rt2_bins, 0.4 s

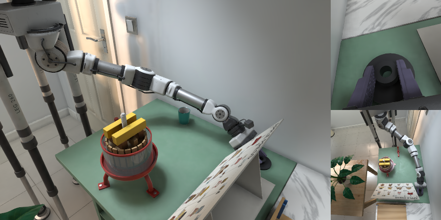R 1037 175 22, 80 -21 -56, -25 -97 0, 33. Base. Camera 1012 -516 646, -40 73 -55, 88 47 -2

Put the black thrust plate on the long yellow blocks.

0 112 132 148 128 128 128 201 128 128 128
